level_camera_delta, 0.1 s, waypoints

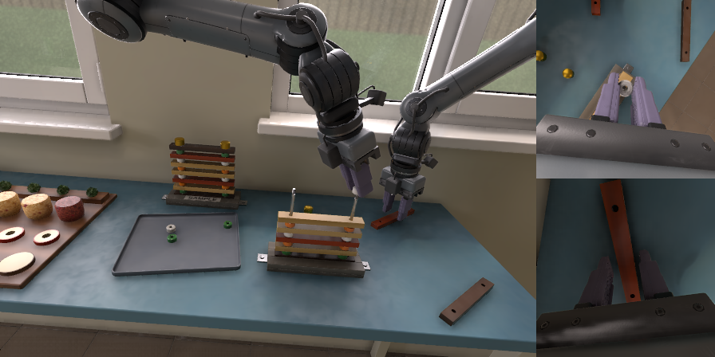R 376 400 645, 12 99 8, 54 0 -84, 36. L 185 231 457, 45 87 17, 39 -2 -92, 19. Base. Camera 429, 3 45 89, 100 -6 0

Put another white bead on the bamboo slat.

R500499500500501500500 L500502501500500500481 B500500500
